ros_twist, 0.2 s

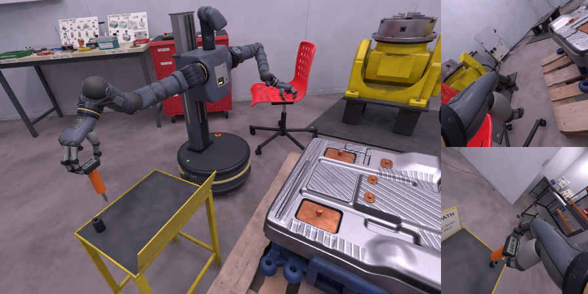R 202 -886 801, 4 -14 -99, 17 -97 14, 48, tips 14 15 124, 24 77 126, 7 78 126, -10 43 56, -22 42 51. L 419 349 571, 32 9 -94, -91 -26 -34, 42, tips 15 -19 125, 23 -75 125, 6 -75 125, -10 -40 66, -21 -39 60. Base. Camera 832 -1123 1174, -47 69 -54, 85 52 -8

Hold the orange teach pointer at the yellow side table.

right_twist: {linear: {x: -0.149, y: -0.106, z: -0.090}, angular: {x: -0.01, y: 0.00, z: -0.45}}
right_gripper: {position: 0.033}
right_thumb: {thumb_x: 0.007, thumb_y: -0.001, thumb_z: 0.000}
right_index: {index_x: 0.000, index_y: 0.000, index_z: 0.000}
right_middle: {middle_x: 0.000, middle_y: 0.000, middle_z: 0.000}
right_ring: {ring_x: 0.000, ring_y: 0.000, ring_z: 0.000}
right_little: {little_x: 0.000, little_y: 0.000, little_z: 0.000}
left_twist: {linear: {x: 0.000, y: 0.000, z: 0.000}, angular: {x: 0.00, y: 0.00, z: 0.00}}
left_gripper: {position: 0.042}
left_thumb: {thumb_x: 0.000, thumb_y: 0.000, thumb_z: 0.000}
left_index: {index_x: 0.000, index_y: 0.000, index_z: 0.000}
left_middle: {middle_x: 0.000, middle_y: 0.000, middle_z: 0.000}
left_ring: {ring_x: 0.000, ring_y: 0.000, ring_z: 0.000}
left_little: {little_x: 0.000, little_y: 0.000, little_z: 0.000}
cmd_vel: {linear: {x: 0.000, y: 0.000}, angular: {z: 0.00}}
